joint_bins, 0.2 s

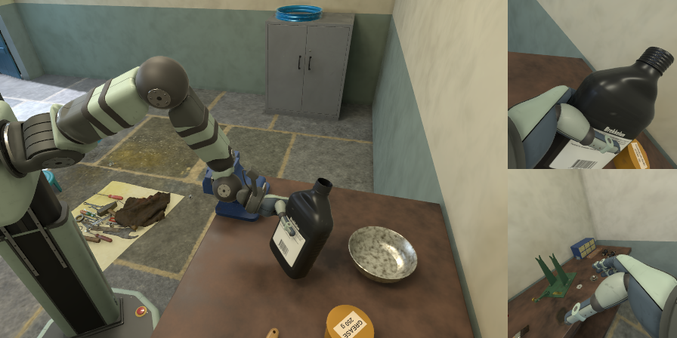R joints 142 47 77 128 48 14 43, 475 -33 385, 29 85 -45, 94 -33 -1, 81, tips 13 -10 103, 18 89 104, 3 90 105, -11 90 102. L joints 143 48 -61 109 -42 54 72, 349 681 123, 96 24 -15, 27 -91 32, 53, tips 13 9 103, 19 -57 107, 3 -58 104, -13 -58 103. Torso joints 748. Camera 755 417 644, -75 27 -60, 35 93 -2

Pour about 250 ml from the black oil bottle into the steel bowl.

128 128 128 128 128 128 128 255 128 128 128 128 128 128 128 128 128 128 128 128 136 127 130 113 145 88 157 122 128 128 128 128 128 128 128 128 128 128 128 128 128
